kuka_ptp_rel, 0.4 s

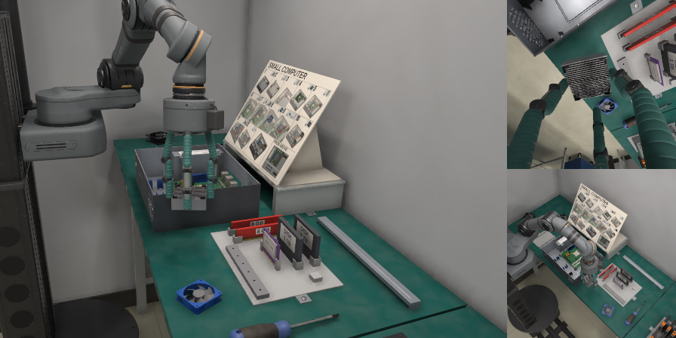R joints -14 93 43 70 -23 70 -18, 291 -442 129, -4 -13 -99, 98 21 -6, 82. Torso joints 718. Base. Camera 101 -1214 491, 37 86 -35, 93 -37 5

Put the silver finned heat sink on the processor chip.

PTP_REL {A1 -10.26, A2 4.20, A3 -7.06, A4 8.75, A5 0.31, A6 -1.73, A7 2.78}
GRIP(74.1)
